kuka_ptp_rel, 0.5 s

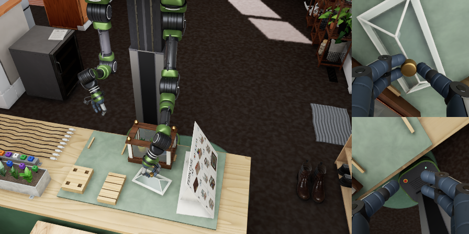R joints -3 -5 125 32 -95 134, 439 -142 1025, 0 0 -100, -51 -86 0, 30, tips 0 -24 145, 12 23 146, -12 23 146. L joints 8 39 43 36 -60 115, 727 252 908, 1 0 -100, 71 -71 1, 16, tips 0 17 146, 12 -16 147, -12 -17 148. Torso joints 736. Base. Camera 1686 591 2301, -71 -15 -69, -22 97 1

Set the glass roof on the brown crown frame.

R: PTP_REL {A1 0.02, A2 -0.08, A3 0.10, A4 0.02, A5 0.00, A6 -0.02}
R: GRIP(30.0)
L: PTP_REL {A1 -0.10, A2 -1.42, A3 5.90, A4 -1.64, A5 -3.39, A6 3.55}
L: GRIP(0.0)
L: SET_thumb({thumb_x 0.0, thumb_y -22.7, thumb_z -9.3})
L: SET_index({index_x 0.0, index_y 11.8, index_z -6.2})
L: SET_middle({middle_x 0.0, middle_y 19.7, middle_z -7.4})
